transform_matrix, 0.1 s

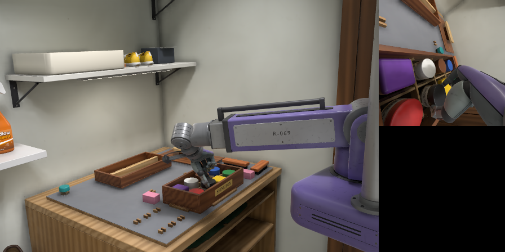R 527 100 79, -29 -27 -92, 68 -74 0, 25, tips 16 14 122, 15 75 123, 7 32 70, -8 29 64, -17 31 56. Base. Camera -305 890 535, 74 -63 -22, -66 -75 -3
matrix: 0.677 0.678 -0.288 0.527 0.622 -0.735 -0.270 0.100 -0.394 0.004 -0.919 0.079; gripper: 0.025; thumb: 0.016 0.014 0.122; index: 0.015 0.075 0.123; middle: 0.007 0.032 0.070; ring: -0.008 0.029 0.064; little: -0.017 0.031 0.056
base: 0.000 0.000 0.000

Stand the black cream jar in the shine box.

matrix: 0.677 0.678 -0.287 0.527 0.623 -0.735 -0.268 0.101 -0.392 0.003 -0.920 0.069; gripper: 0.009; thumb: 0.016 0.025 0.120; index: 0.016 0.062 0.122; ring: -0.008 0.029 0.063; little: -0.016 0.031 0.057
